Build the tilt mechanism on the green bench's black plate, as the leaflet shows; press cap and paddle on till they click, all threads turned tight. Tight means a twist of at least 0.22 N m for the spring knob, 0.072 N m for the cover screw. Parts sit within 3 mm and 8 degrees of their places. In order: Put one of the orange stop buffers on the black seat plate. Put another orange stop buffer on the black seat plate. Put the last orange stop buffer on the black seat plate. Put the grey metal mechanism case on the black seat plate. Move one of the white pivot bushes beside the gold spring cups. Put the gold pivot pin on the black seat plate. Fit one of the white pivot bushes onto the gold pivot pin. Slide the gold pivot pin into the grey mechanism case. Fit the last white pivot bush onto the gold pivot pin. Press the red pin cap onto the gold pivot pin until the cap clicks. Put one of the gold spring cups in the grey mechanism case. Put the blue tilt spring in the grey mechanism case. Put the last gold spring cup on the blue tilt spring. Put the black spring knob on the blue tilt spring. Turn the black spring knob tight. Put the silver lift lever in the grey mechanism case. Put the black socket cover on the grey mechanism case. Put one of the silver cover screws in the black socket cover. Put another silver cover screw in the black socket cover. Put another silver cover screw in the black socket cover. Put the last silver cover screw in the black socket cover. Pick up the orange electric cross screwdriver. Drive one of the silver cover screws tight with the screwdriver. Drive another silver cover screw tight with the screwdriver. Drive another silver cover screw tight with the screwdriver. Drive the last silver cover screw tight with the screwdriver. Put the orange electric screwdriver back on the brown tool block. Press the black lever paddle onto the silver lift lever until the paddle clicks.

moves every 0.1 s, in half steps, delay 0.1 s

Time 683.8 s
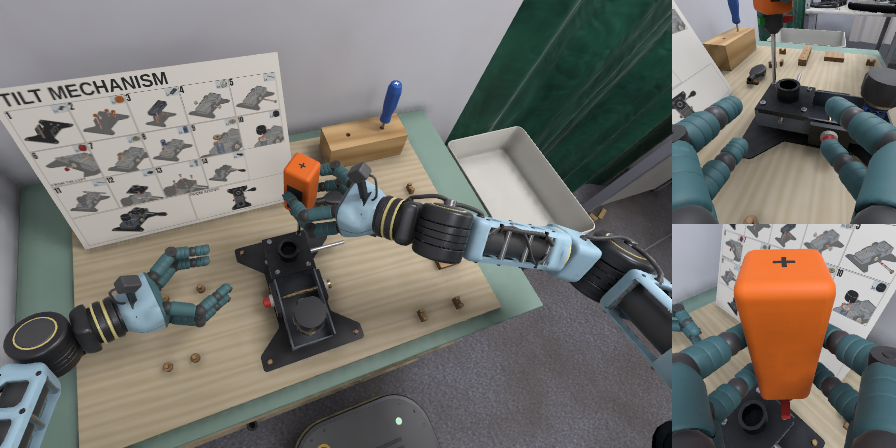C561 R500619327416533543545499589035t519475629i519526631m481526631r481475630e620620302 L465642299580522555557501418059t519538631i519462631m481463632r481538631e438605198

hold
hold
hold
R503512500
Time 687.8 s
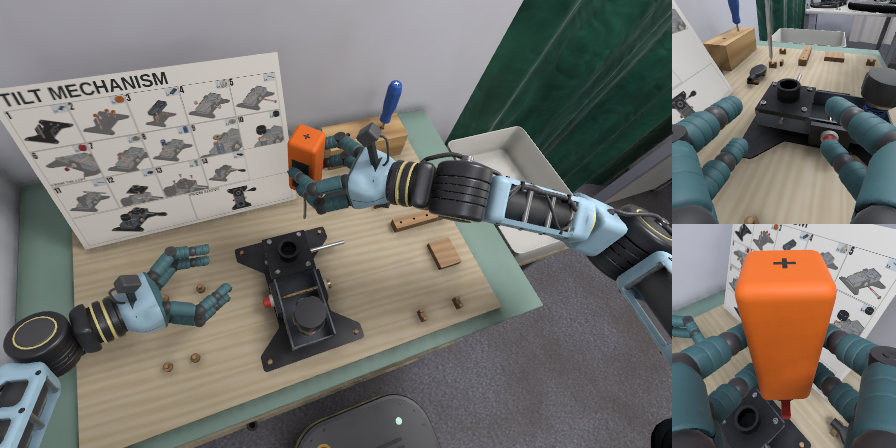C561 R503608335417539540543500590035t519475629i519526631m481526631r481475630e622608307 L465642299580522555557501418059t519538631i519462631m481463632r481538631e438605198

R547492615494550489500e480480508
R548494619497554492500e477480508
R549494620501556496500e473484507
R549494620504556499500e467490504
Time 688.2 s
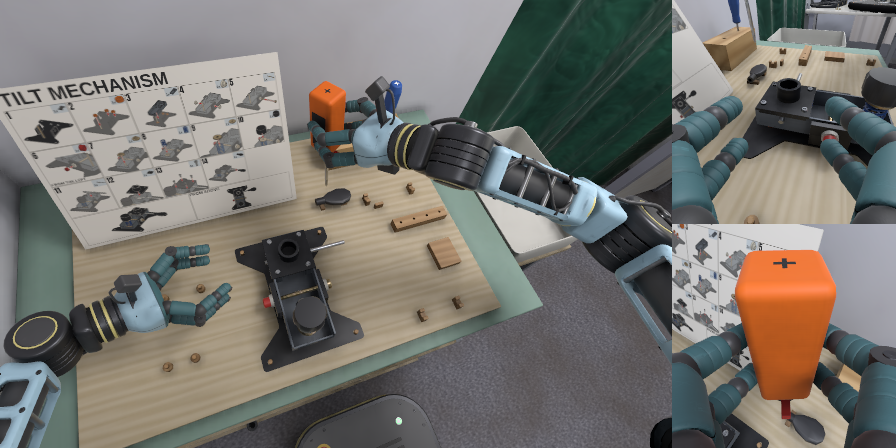C561 R511607359438544564572499570035t519475629i519526631m481526631r481475630e619605309 L465642300580522555557501418059t519538631i519462631m481463632r481538631e438605198

R549494620507554501500e465496501
R548496619511554506500e463498500
R548500616514552509500e459502499
R544506606516546510500e460504497
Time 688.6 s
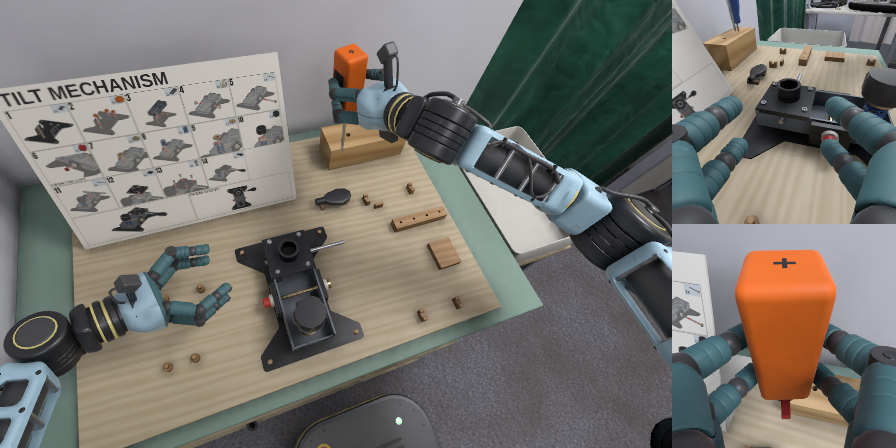C561 R519607379457540581588498547035t519475629i519526631m481526631r481475630e612604309 L465642300580522555557500418059t519538631i519462631m481463632r481538631e438605198

R531522574513532507500e469512494
R518536538510518504500e483516494
R510532513
R504518501
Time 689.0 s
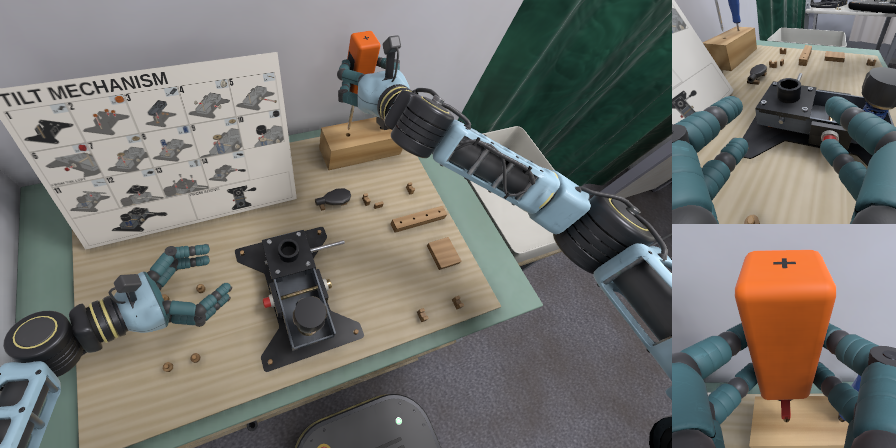C561 R523612389469533589594499534035t519475629i519526631m481526631r481475630e609606308 L465642300580522555557500418059t519538631i519462631m481463632r481538631e438605198

hold
hold
hold
R504502499
R504508499499500499500
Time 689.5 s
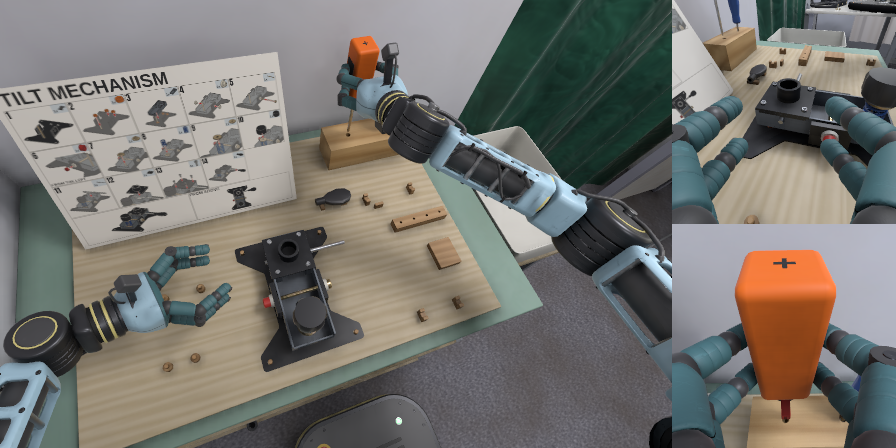C561 R522613389469533589594499534035t519475629i519526631m481526631r481475630e609606308 L465642300580522555557501418059t519538631i519462631m481463632r481538631e438605198

R504514499
R503516497
R503518497
R503518497
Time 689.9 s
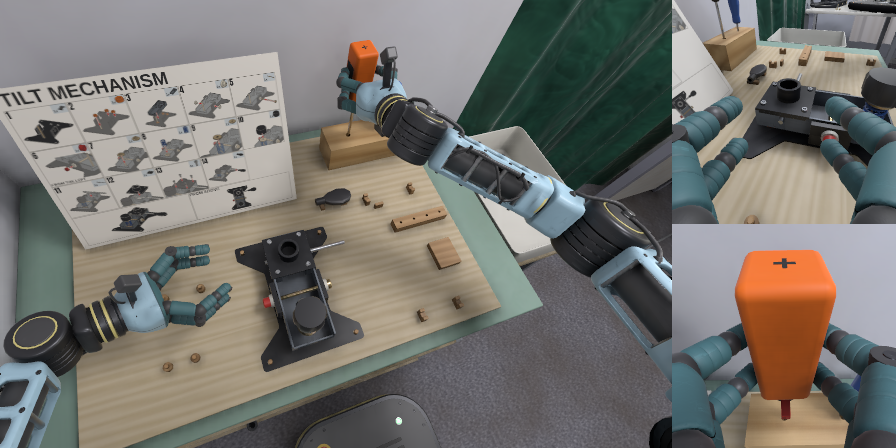C561 R523616389469534589594499533035t519475629i519526631m481526631r481475630e609608308 L465642300580522555557501418059t519538631i519462631m481463632r481538631e438605198

hold
hold
hold
hold
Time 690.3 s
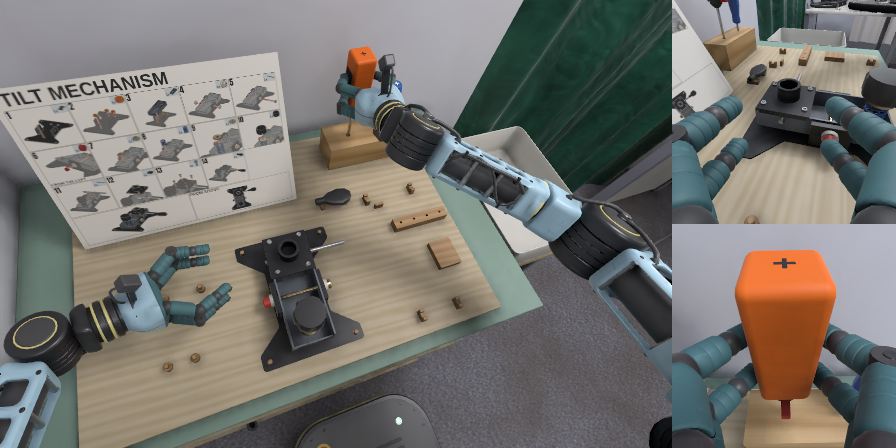C561 R523618389469534589594499533035t519475629i519526631m481526631r481475630e609609307 L465642300580522555557501418059t519538631i519462631m481463632r481538631e438605198

R503520497
R503542500
R503558500e492538483
R504556499e489544480
R503546497e489540480
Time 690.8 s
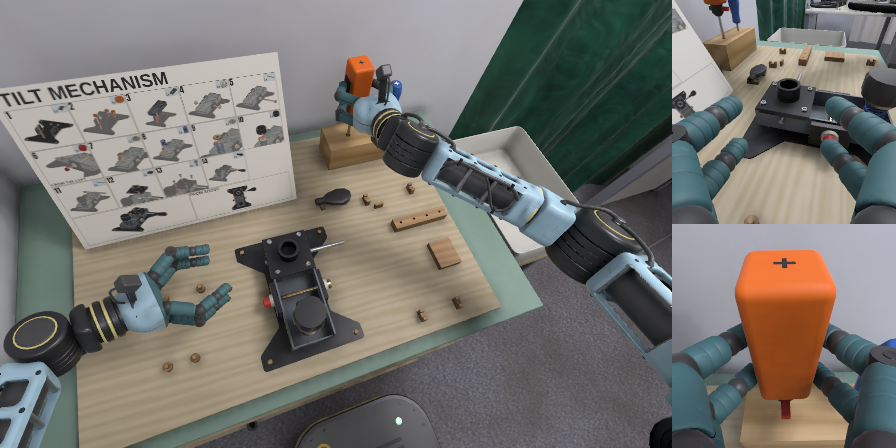C561 R523625389469534589594499534035t519475629i519526631m481526631r481475630e608614305 L465642300580522555557501418059t519538631i519462631m481463632r481538631e438605198

R503534497t500517495i500471488m500470488r500527490e490530484
Rt500506499i500490498m500489498r500510498e493516490
R503506497t500499500i500501500m500501500r500499500
Rt500497500i500503500m500503500r500497500
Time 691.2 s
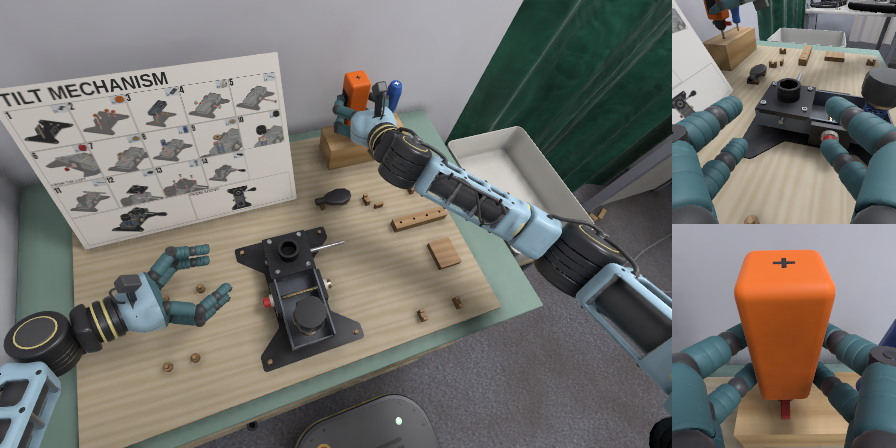C561 R523631389469534589594499534038t519473630i519527631m481528631r481474631e607618303 L465642299580522555557501418059t519538631i519462631m481463632r481538631e438605198

R503502500t500495500i500505500m500505500r500495500
Rt500489501i500511500m500510500r500489500
Rt500491501i500509500
Ri500506500m500506500r500493500
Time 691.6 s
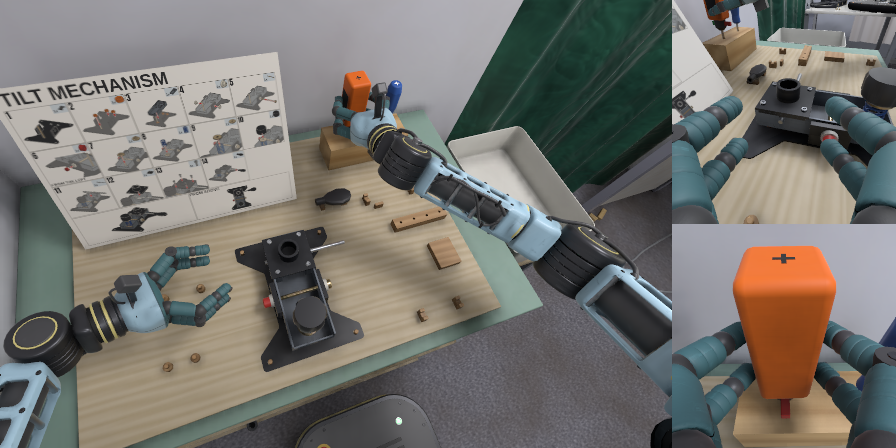C561 R523631390469534589594499534056t519464631i519536631m481536631r481465631e607618303 L465642300580522555557500418059t519538631i519462631m481463632r481538631e438605198

hold
hold
hold
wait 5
R511490477
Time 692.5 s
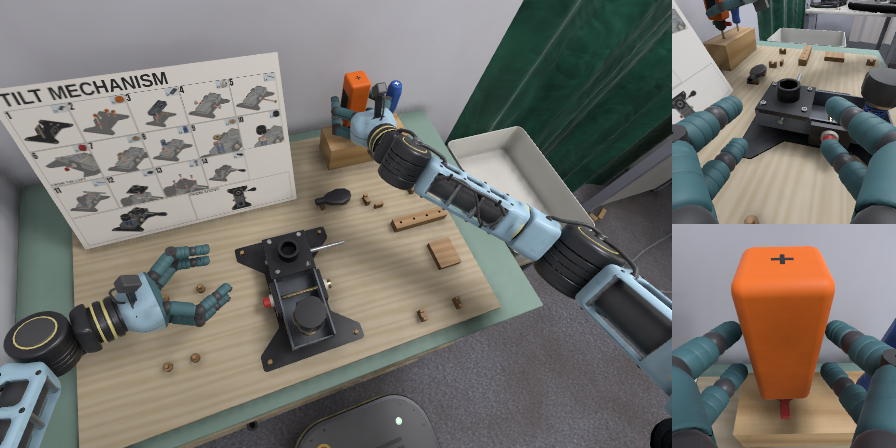C561 R523631389469534589594499534059t519462631i519538631m481538631r481462631e607618303 L465642299580522555557501418059t519538631i519462631m481463632r481538631e438605198

R518482456
R523476441
R523480435t500494500i500506500m500506500r500494500
R510504434493500499500t500484500i500516500m500516500r500484500e521514493
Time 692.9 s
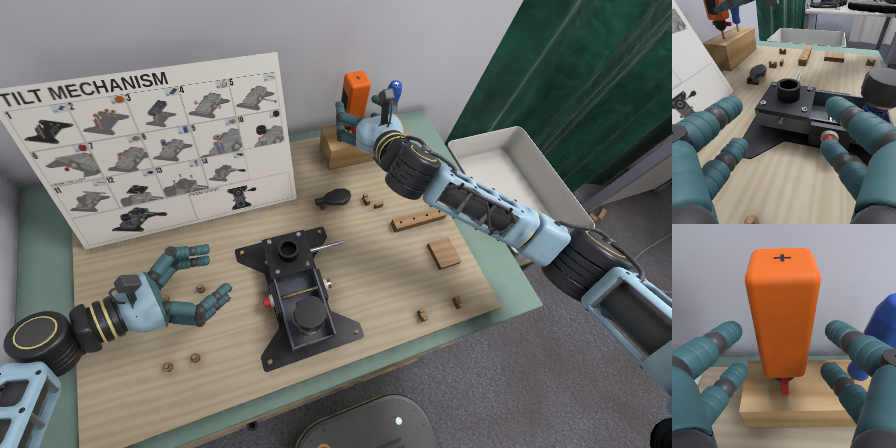C561 R526628381469534589594499534062t519461631i519539631m481539631r481461631e613620302 L465642299580522555557501418059t519538631i519462631m481463632r481538631e438605198

R493534434487500496500e506514492
R475564432480500494500r500490500
R466584429476500493500t500497500
R462592431473500493500
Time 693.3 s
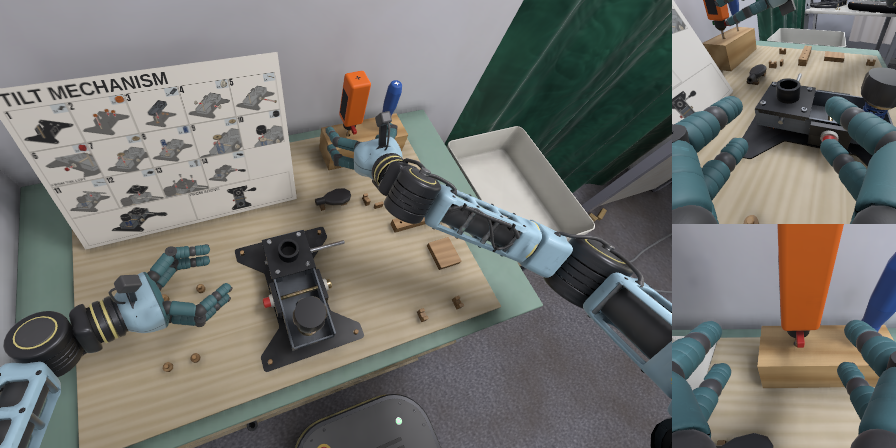C561 R523637369470543585594499534090t519447631i519553631m481553631r481447631e612624300 L465642299580522555557501418059t519538631i519462631m481463632r481538631e438605198

R463588432475500494500e463522480
R469574443479500493500
R477556458484500496500
R489534475489498497500
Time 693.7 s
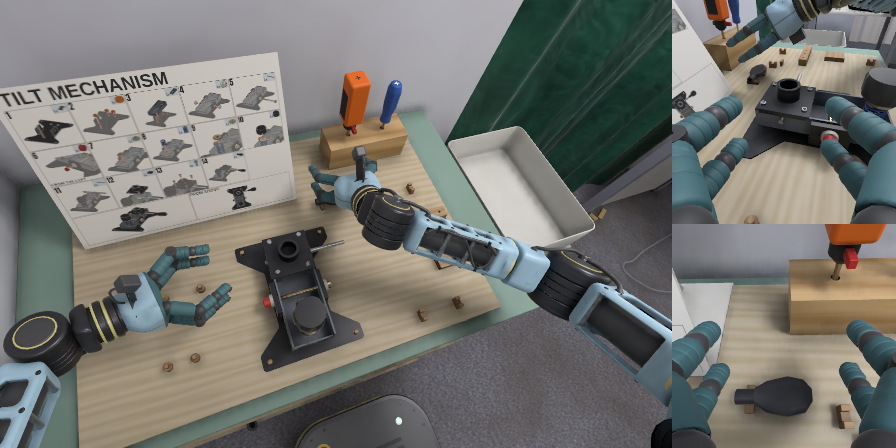C561 R517651359472555578594500534091t519446631i519553631m481553631r481447631e606628297 L465642299580522555557501418059t519538631i519462631m481463632r481538631e438605198

hold
hold
R501498499500500500500
hold
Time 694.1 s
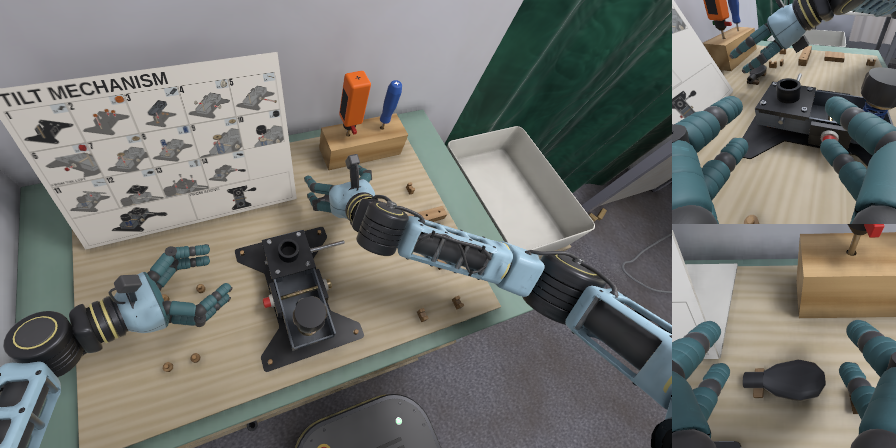C561 R516653357472557577594500534091t519446631i519553631m481553631r481447631e606628296 L465642299580522555557501418059t519538631i519462631m481463632r481538631e438605198

R501498499
R503502500
R503518500
R501534501
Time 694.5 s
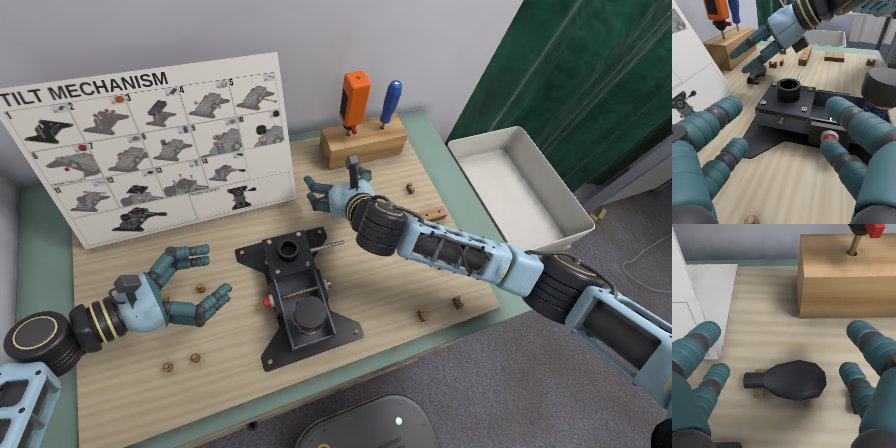C561 R516654357472557577594500534091t519446631i519553631m481553631r481447631e605628296 L465642299580522555557501418059t519538631i519462631m481463632r481538631e438605198

R501542501e490524479
R503538500
R501526499
hold
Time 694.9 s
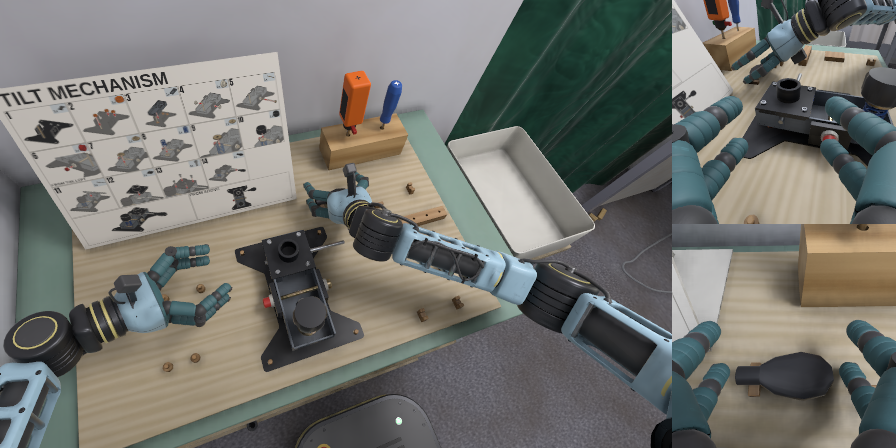C561 R516661358472557577594500534091t519446631i519553631m481553631r481447631e605632293 L465642299580522555557501418059t519538631i519462631m481463632r481538631e438605198

hold
hold
Rt500506500i500494500m500494500r500506500
Rt500503500i500498500m500498500r500502500
Rt500505501i500492501m500492501r500508501
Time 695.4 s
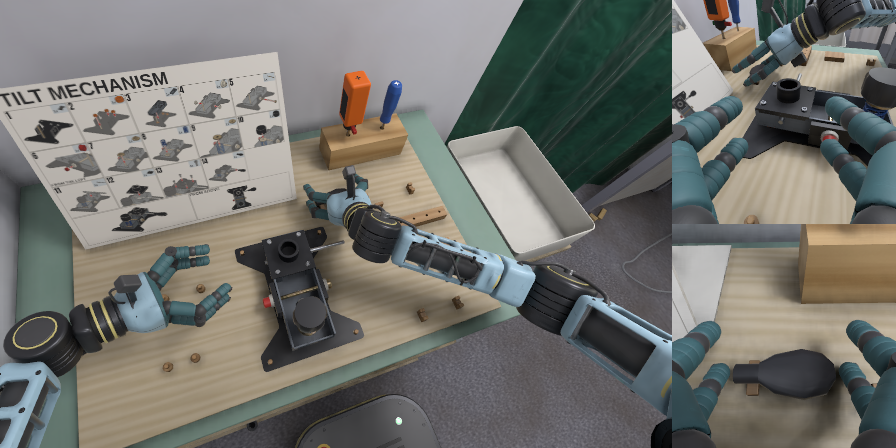C561 R515662358472557577594500534085t519450631i519551631m481551631r481450631e604632293 L465642299580522555557501418059t519538631i519462631m481463632r481538631e438605198

Rt500504500i500495500m500496500r500505500
Rt500504500m500496500r500505500
Rt500503500i500496500m500497500r500504500
Rt500504500i500496500m500501500r500499500
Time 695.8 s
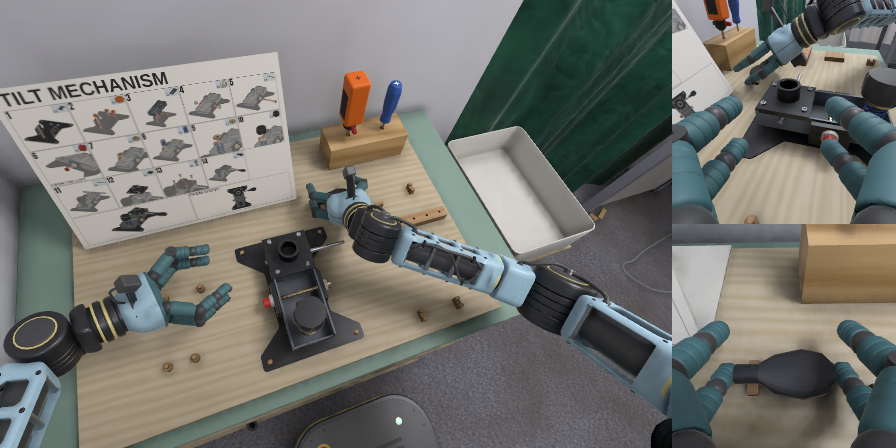C561 R515662358472557577594500534076t519454631i519546631m481547631r481454631e604632293 L465642299580522555557501418059t519538631i519462631m481463632r481538631e438605198

Rt500504500i500496500
Rt500501500m500496500r500504500
Rt500504500i500492500m500489500r500511500
Rt500508499i500486499m500483499r500517499
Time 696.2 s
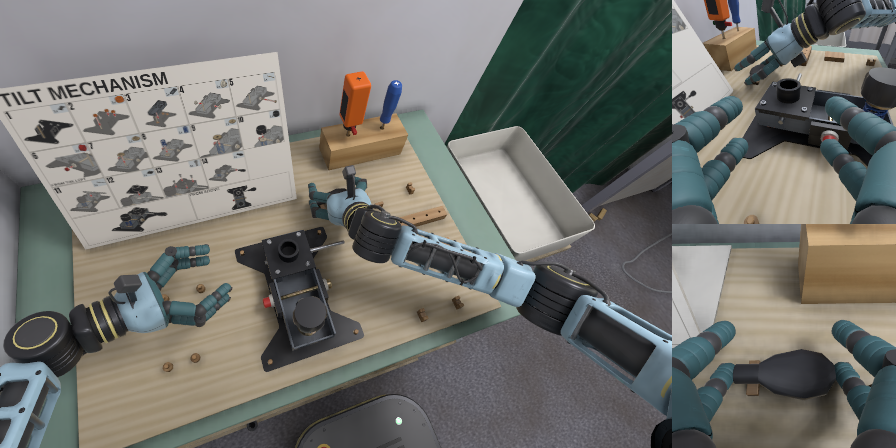C561 R515662358472557577594500534069t519457631i519542631m481547631r481454631e604632293 L465642299580522555557501418059t519538631i519462631m481463632r481538631e438605198

Rr500517499
R503494497t500498500i500505500m500495500r500503500
R503478497m500495500r500504500
R504460499m500493500
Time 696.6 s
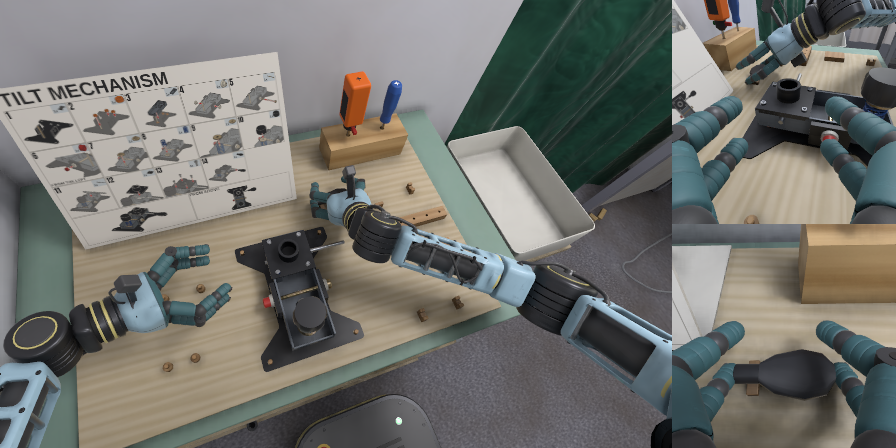C561 R515661358472557577594500534057t519462631i519535631m481546631r481455631e605632293 L465642299580522555557501418059t519538631i519462631m481463632r481538631e438605198

R503464500m500492500r500506500
Rm500491500r500507500
Rm500491500
Rm500490500r500508500
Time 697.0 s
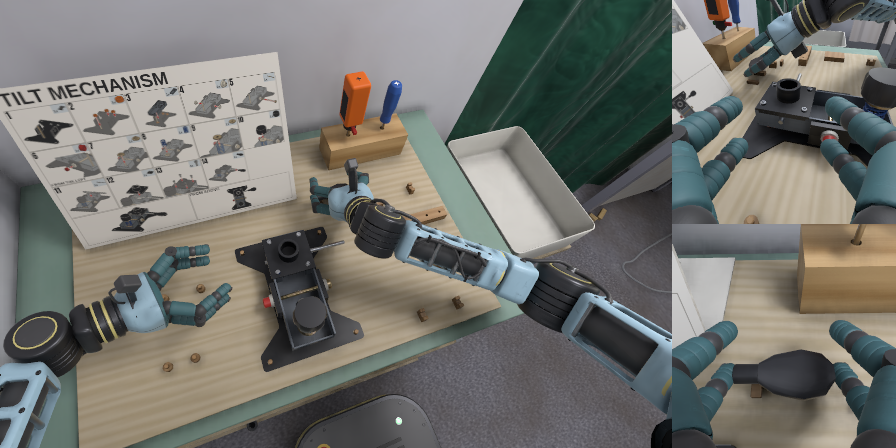C561 R516656358472557577594500534066t519459631i519541631m481546631r481454631e605631293 L465642299580522555557501418059t519538631i519462631m481463632r481538631e438605198

Rm500489500r500509500
Rr500510500
Rm500488500r500511500
R510494484m500487500
R521488462r500512500
R537482432m500486500r500513500e542516492
